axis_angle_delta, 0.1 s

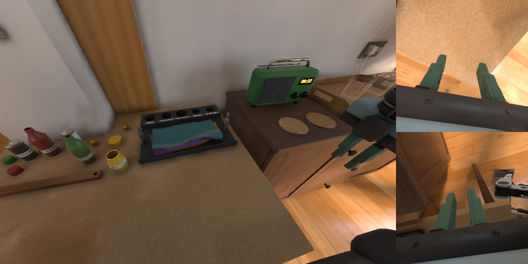R 359 -379 121, 1 0 -100, -100 -1 -1, 20. L 327 471 131, 0 0 -100, -94 -33 0, 50. Base. Head -11 43. Camera 250 -17 366, 72 -15 -68, -20 -98 0

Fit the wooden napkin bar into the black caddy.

right position: 0.1 0.1 0.0; rotation: -0.47 -0.84 0.29 0.1
left position: 0.1 0.0 -0.1; rotation: -0.31 0.95 -0.05 0.1
base: 1.4 1.3 -5.1
